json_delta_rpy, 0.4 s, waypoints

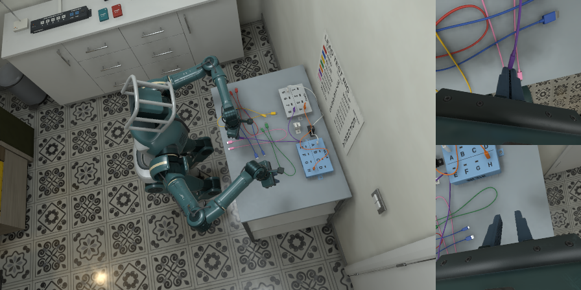R 518 -358 167, 43 1 -90, -1 -100 -1, 25. L 393 -64 68, 2 -12 -99, -41 -90 10, 1. Base. Camera 402 -819 1699, -6 41 -91, 97 -20 -16

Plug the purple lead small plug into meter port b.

{"right": {"position": {"x": -1.0, "y": 7.0, "z": -0.2}, "rotation": {"roll": 0.0, "pitch": -0.5, "yaw": 0.5}, "grip": 0.27}, "left": {"position": {"x": 29.7, "y": 18.4, "z": 20.5}, "rotation": {"roll": -17.3, "pitch": -9.1, "yaw": -11.2}, "grip": 0.00}, "base": {"forward": 0.0, "left": -0.1, "turn_left": 0.0}}
